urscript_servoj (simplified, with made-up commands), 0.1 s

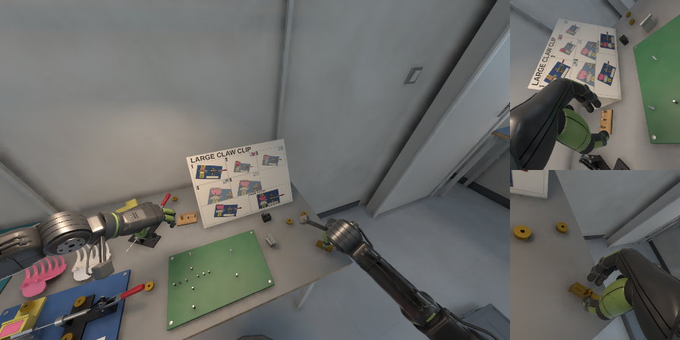R joints 9 39 -26 123 6 -97 67, 413 -280 48, -2 0 -100, 84 -55 -1, 26, tips 15 26 124, 24 67 126, 6 67 125, -10 40 66, -21 39 60. L joints 88 85 -105 127 67 -29 -4, 421 269 160, 30 3 -95, -61 78 -16, 39, tips 15 -20 124, 24 -74 125, 6 -74 125, -10 -40 66, -21 -39 60. Torso joints 454. Base. Head -3 39. Camera 107 -4 635, 78 -4 -63, -6 -100 0
right: servoj([0.1637, 0.6829, -0.4524, 2.1502, 0.1107, -1.6852, 1.1651])
right: rq_move(187)
right: set_thumb([0.015, 0.026, 0.124])
right: set_index([0.024, 0.067, 0.126])
right: set_middle([0.006, 0.067, 0.125])
right: set_ring([-0.010, 0.040, 0.066])
right: set_little([-0.021, 0.039, 0.060])
left: servoj([1.5316, 1.4767, -1.8302, 2.2136, 1.1774, -0.5017, -0.0773])
left: rq_move(150)
left: set_thumb([0.015, -0.020, 0.124])
left: set_index([0.024, -0.074, 0.125])
left: set_middle([0.006, -0.074, 0.125])
left: set_ring([-0.010, -0.040, 0.066])
left: set_little([-0.021, -0.039, 0.060])
set_torso([0.454])
set_base([0.000, 0.000, 0.0000])
set_head([-0.0554, 0.6759])

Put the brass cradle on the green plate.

right: servoj([0.1323, 0.6725, -0.4687, 2.1068, 0.0737, -1.6211, 1.1794])
right: rq_move(207)
right: set_thumb([0.015, 0.030, 0.124])
right: set_index([0.024, 0.064, 0.125])
right: set_middle([0.006, 0.066, 0.124])
right: set_ring([-0.010, 0.041, 0.065])
right: set_little([-0.021, 0.039, 0.059])
left: rq_move(151)
left: set_index([0.023, -0.074, 0.126])
left: set_little([-0.021, -0.039, 0.059])
